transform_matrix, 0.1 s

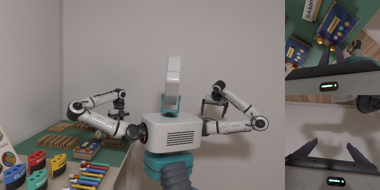R 152 -391 207, 46 -32 -82, 58 81 1, 128. L 258 251 78, -1 0 -100, 22 -98 0, 24. Base. Camera -951 613 561, 91 -39 -17, -38 -92 6
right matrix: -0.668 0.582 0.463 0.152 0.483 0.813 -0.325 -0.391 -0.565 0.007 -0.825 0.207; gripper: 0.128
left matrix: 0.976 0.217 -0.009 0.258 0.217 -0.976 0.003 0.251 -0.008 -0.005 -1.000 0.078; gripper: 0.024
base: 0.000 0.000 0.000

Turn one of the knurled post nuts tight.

right matrix: -0.668 0.582 0.463 0.152 0.483 0.813 -0.325 -0.391 -0.565 0.006 -0.825 0.207
left matrix: 0.976 -0.216 -0.004 0.258 -0.216 -0.976 -0.002 0.251 -0.004 0.003 -1.000 0.078; gripper: 0.039
